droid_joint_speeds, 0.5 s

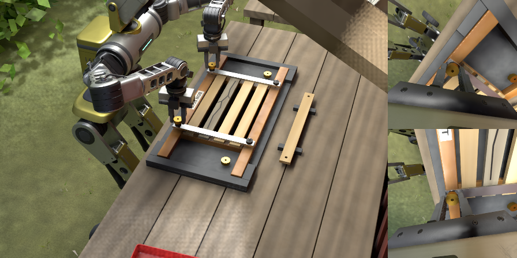R joints 132 51 -120 136 -69 76 158, 296 -177 928, 0 0 -100, 99 12 0, 29. L joints 92 52 -77 135 101 -99 -160, 297 163 928, 0 0 -100, 90 44 0, 29. Torso joints 322. Base. Camera 864 -1477 2130, -27 70 -66, 93 36 -1

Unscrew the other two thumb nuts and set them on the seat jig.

[-0.14, 0.06, 0.17, 0.00, -0.03, 0.11, -1.78, 1.00, 0.11, 0.01, -0.10, 0.00, 0.04, 0.06, 1.80, 1.00, -0.004, 0.000, 0.000, 0.000]
